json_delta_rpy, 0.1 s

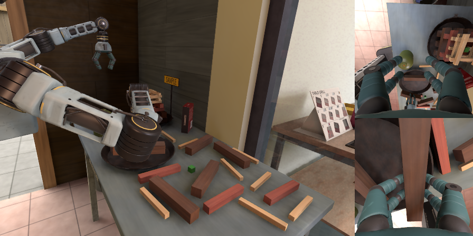R 419 -207 949, -1 0 -100, -64 -76 1, 33, tips 19 -23 130, 19 26 131, -19 26 131, -19 -23 131. L 572 280 1219, 0 0 -100, 97 -26 0, 45, tips 19 31 131, 19 -30 131, -19 -30 131, -19 30 131. Base. Camera -44 -778 1321, 73 60 -32, 64 -76 5

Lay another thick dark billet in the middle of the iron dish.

{"right": {"position": {"x": 11.1, "y": 14.6, "z": -5.0}, "rotation": {"roll": -0.1, "pitch": -0.1, "yaw": 4.0}, "grip": 0.16}, "left": {"position": {"x": 0.2, "y": 0.3, "z": -0.1}}}
